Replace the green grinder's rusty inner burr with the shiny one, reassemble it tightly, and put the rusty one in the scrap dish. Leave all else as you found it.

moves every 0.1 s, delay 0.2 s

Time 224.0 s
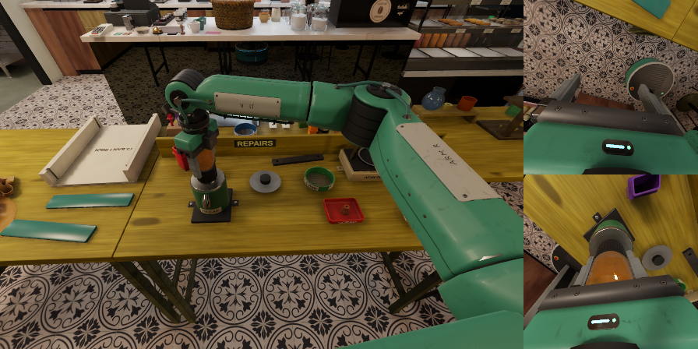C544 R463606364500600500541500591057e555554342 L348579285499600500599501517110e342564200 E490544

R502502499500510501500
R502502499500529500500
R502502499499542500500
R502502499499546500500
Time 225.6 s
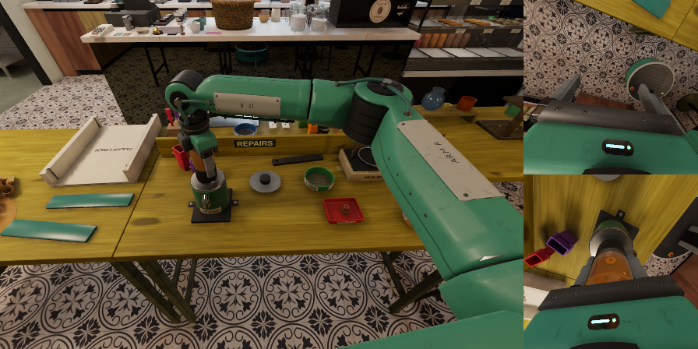C544 R463607365501600501553501415057e555552342 L348579285499600500599501517110e342564200 E490544

R500502499498548500500
R500502499498547501500
R500503499498547501500
R500502499498547501500
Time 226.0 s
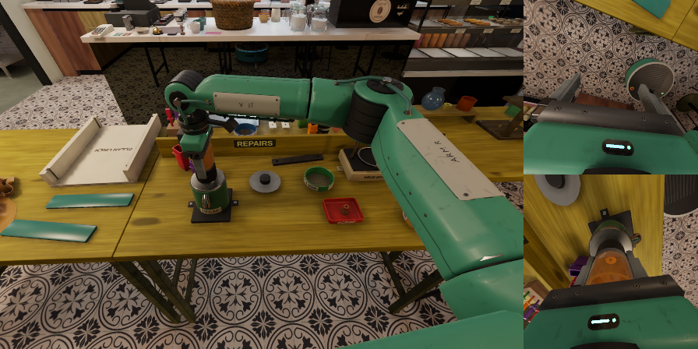C544 R463607365501600501486501401057e554551342 L348579285499600500599501517110e342564201 E490544

R500502499498547501500
R500502500498547501500
R500502500499548501500
R500502500499548501500
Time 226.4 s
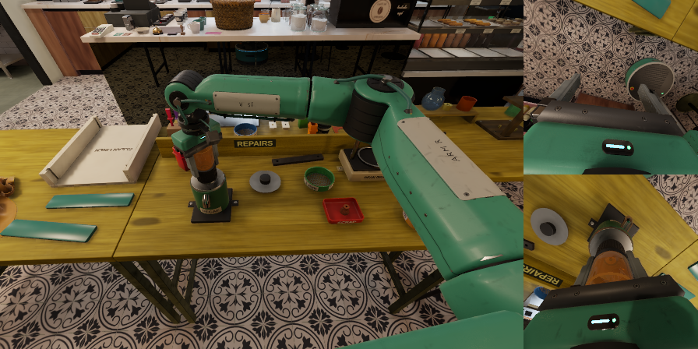C544 R463607364501600501426501432057e554550342 L348579285499600500599501517110e342564201 E490544

R500503500499547501500
R500502500499547501500
R501502500499547501500
R501503500499547501500
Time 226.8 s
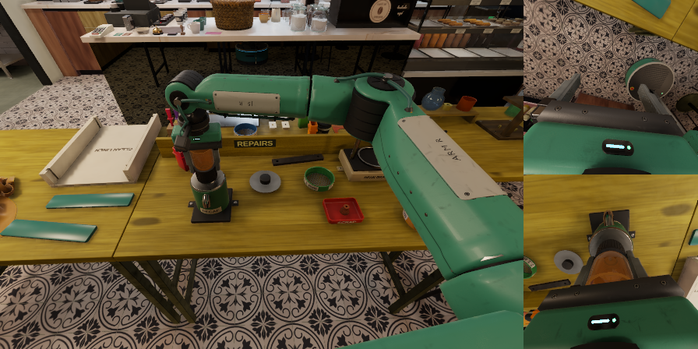C544 R463607364501600500400501495057e554549342 L348579285499600500599501517110e342564201 E490544

R501503500500547500500
R501502500500548500500
R501502500500548500500
R501502500499547500500
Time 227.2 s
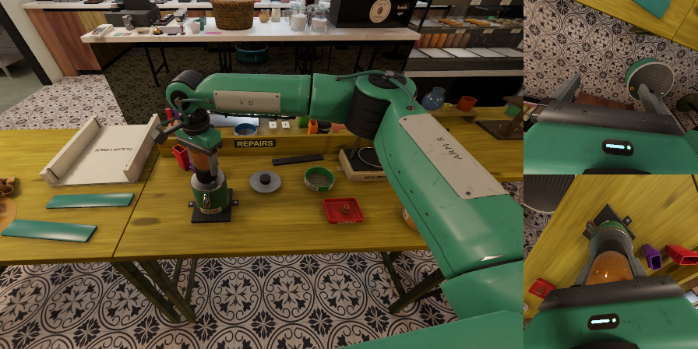C544 R463607364500600500415500552057e554548342 L348579285499600500599501517110e342564201 E490544

R501503500499547500500
R501502499499545500500
R501502499499530500500
R501502499499512500500
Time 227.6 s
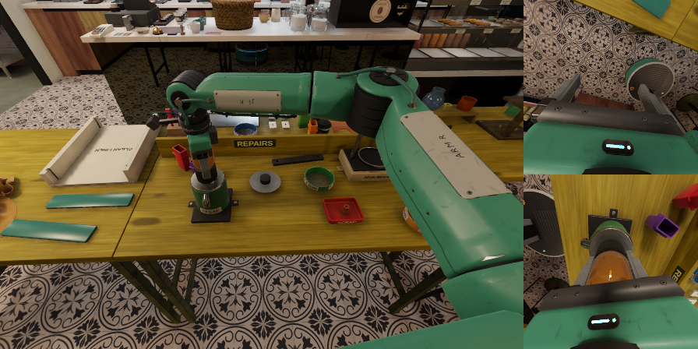C544 R463607365499600501476499597057e555547342 L348579285499600500599501517110e342564201 E490544

hold
hold
R501499499500500500500
hold
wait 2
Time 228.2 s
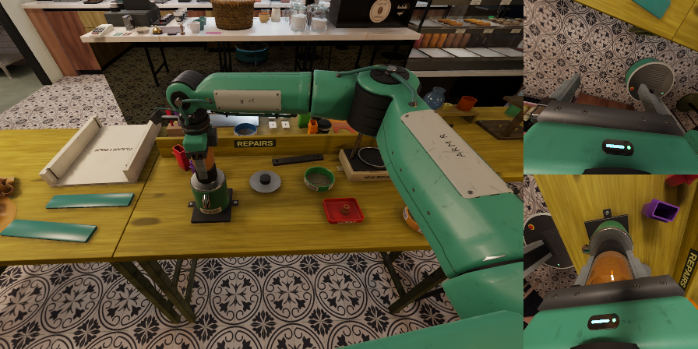C544 R463607364499600501494499600057e555546342 L348579285499600500599501517110e342564200 E490544

R501501499499477500512
R501502499500454500500
R502502499501445500500
R502500499501445500500
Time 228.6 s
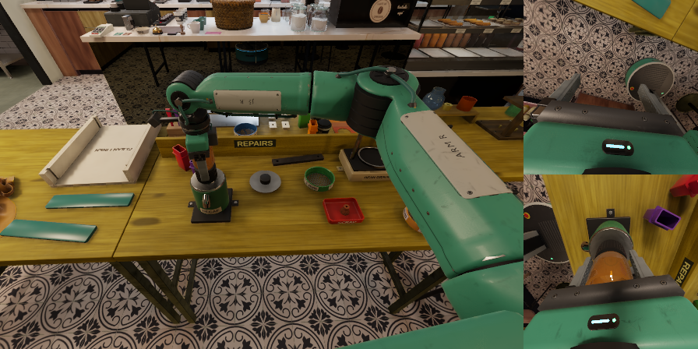C544 R463607364499600500471500596069e555547342 L348579285499600500599501517110e342564200 E490544

R502498500501445500500
R501498500501444500500
R501499499501444500500
R501499499501444500500
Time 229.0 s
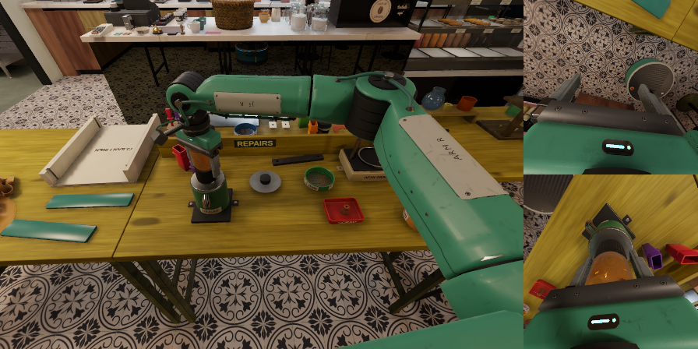C544 R463607364500600500410500545069e555549342 L348579285499600500599501517110e342564200 E490544

R501499499501444500500
R501499499500444500500
R501499499500444501500
R501499500501444501500
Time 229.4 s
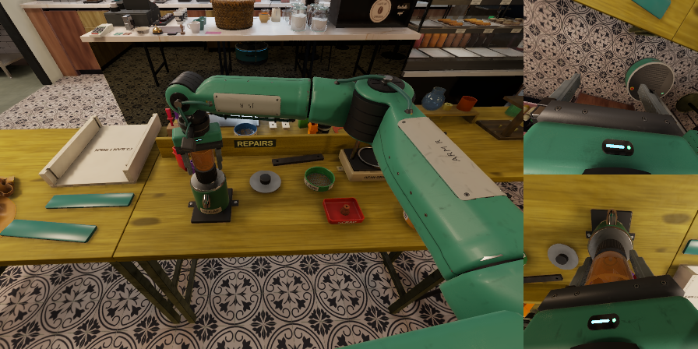C544 R463607364501600501407501464069e555550342 L348579285499600500599501517110e342564200 E490544

R502499500501444501500
R501499499501445500500
R501499499501445500500
R501499499501444500500
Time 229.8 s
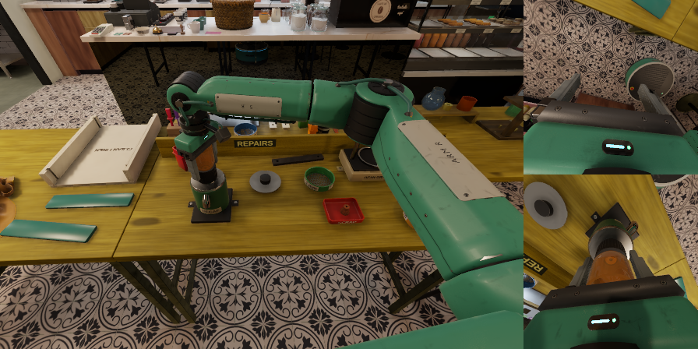C544 R463607364500600501455501411069e555552342 L348579285499600500599501517110e342564200 E490544

R501499499501444500500
R501499499501444500500
R501499499500444500500
R502499499500444500500
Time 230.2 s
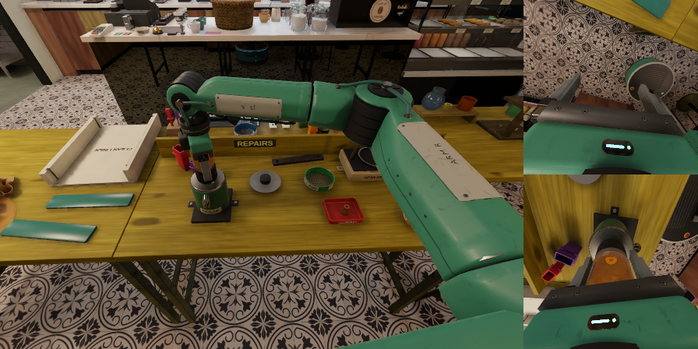C544 R463607364499600502544502410069e555553342 L348579285499600500599501517110e342564200 E490544

R501498499501444500500
R501498500501445501500
R501499499501445501500
R502499499501444500500
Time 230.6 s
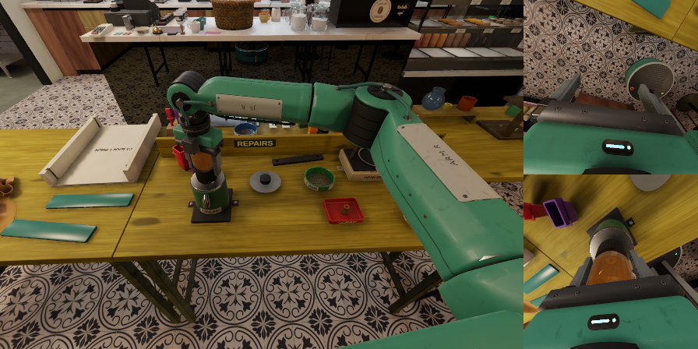C544 R463607364499600501596501472069e555554342 L348579285499600500599501517110e342564200 E490544

R501499499501444500500
R501499499501444500500
R501499499501444500500
R501499499500452500481
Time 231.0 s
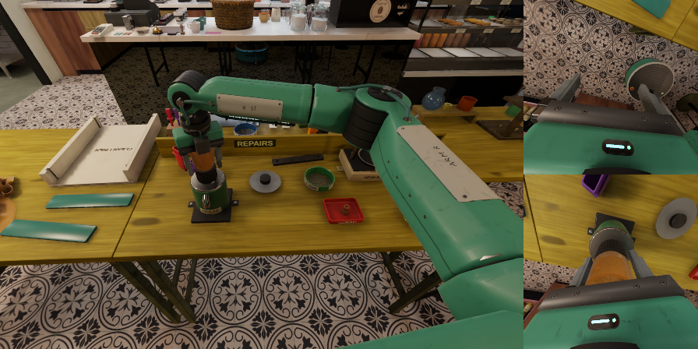C544 R463607364499600500586501552069e556555342 L348579285499600500599501517110e342564200 E490544

R501499499500490500500
R501499499500531500500
R502499499500552500500
R501499499499556500500e497497500
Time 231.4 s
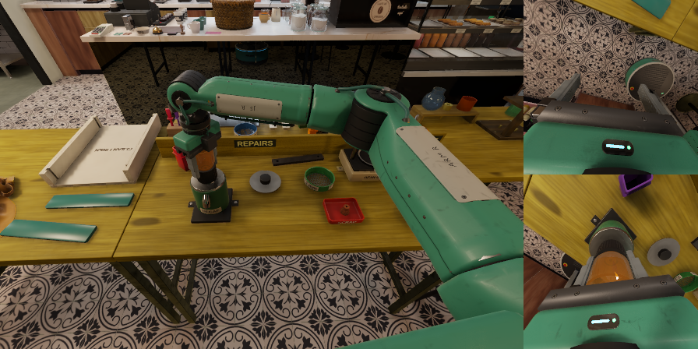C544 R463607364499600500555501584058e555555342 L348579285499600500599501517110e342564200 E490544

R501499499499556500500
R501499499499556500504
R501499499499556500500
R501500499499556500500
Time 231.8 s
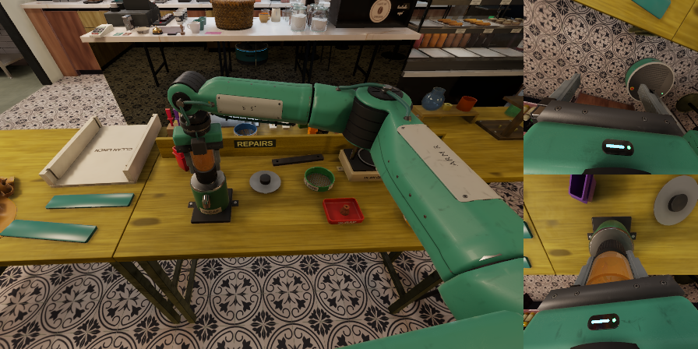C544 R463607364499600501600501510057e555554342 L348579285499600500599501517110e342564200 E490544

R500500499498556500500
R500500499498556501500
R500500499499556501500
R500501499499556500500
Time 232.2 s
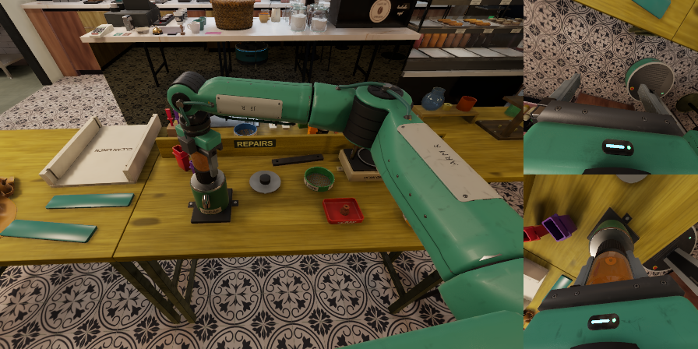C544 R463607365499600501574502433058e555554342 L348579285499600500599501517110e342564200 E490544

R500501499499556500500e498495499
R500501499499556500500
R500501499498557501500
R500502500498556501500
